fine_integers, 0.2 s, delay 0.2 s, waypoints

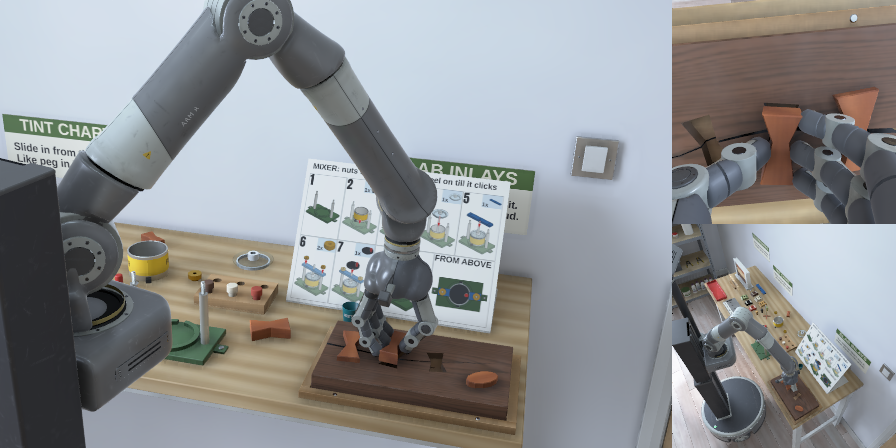R 475 -316 74, 6 4 -100, -9 100 3, 15, tips 0 -24 175, 30 21 178, 0 15 178, -30 20 178. Base. Camera -690 -768 833, 82 40 -40, 45 -89 3
47544,-31573,7438,-1366,30749,571,1532,0,-2374,17539,3034,2051,17792,0,1489,17773,-3034,1985,17802,0,0,0

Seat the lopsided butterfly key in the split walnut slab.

47481,-31565,6590,-1182,30800,549,102,0,-946,16986,3034,1348,17497,0,921,17572,-3034,1091,17503,-14,0,1
